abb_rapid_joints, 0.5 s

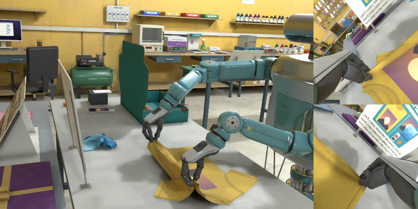R joints 94 25 -101 64 62 -50 53, 695 -179 75, 2 0 -100, 100 0 2, 1, tips 15 34 125, 21 50 125, 5 50 126. L joints 65 15 -38 64 25 -72 26, 694 185 77, 2 0 -100, -100 0 -2, 0, tips 15 -36 125, 21 -51 126, 5 -51 126. Torso joints 279. Base. Camera 1131 968 568, -35 -90 -27, -94 35 5
T_ROB_R: MoveAbsJ [94.2,24.9,-100.7,63.5,61.9,-49.8,53.1], vmax, fine, tool0;
T_ROB_R: g_MoveTo 1.2;
T_ROB_R: Set_thumb [15.5,33.8,125.2];
T_ROB_R: Set_index [20.9,49.7,125.4];
T_ROB_R: Set_middle [4.6,50.4,125.6];
T_ROB_L: MoveAbsJ [65.2,15.4,-38.3,64.2,24.7,-71.7,26.3], vmax, fine, tool0;
T_ROB_L: g_MoveTo 0.2;
T_ROB_L: Set_thumb [15.4,-36.1,125.4];
T_ROB_L: Set_index [21.1,-51.2,125.9];
T_ROB_L: Set_middle [4.7,-51.4,125.6];
Set_torso [278.9];
Set_base [0.0,0.0,0.0];

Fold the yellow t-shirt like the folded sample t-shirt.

T_ROB_R: MoveAbsJ [99.7,27.7,-100.7,69.7,60.5,-52.2,56.1], vmax, fine, tool0;
T_ROB_R: g_MoveTo 0.0;
T_ROB_R: Set_thumb [16.6,51.0,119.5];
T_ROB_R: Set_index [20.6,39.7,121.7];
T_ROB_R: Set_middle [4.8,45.5,123.1];
T_ROB_L: MoveAbsJ [67.6,16.7,-37.0,70.2,24.2,-75.7,27.3], vmax, fine, tool0;
T_ROB_L: g_MoveTo 0.0;
T_ROB_L: Set_thumb [16.2,-53.7,119.6];
T_ROB_L: Set_index [19.9,-39.7,121.4];
T_ROB_L: Set_middle [4.8,-46.5,123.2];
Set_base [0.0,-0.1,0.0];
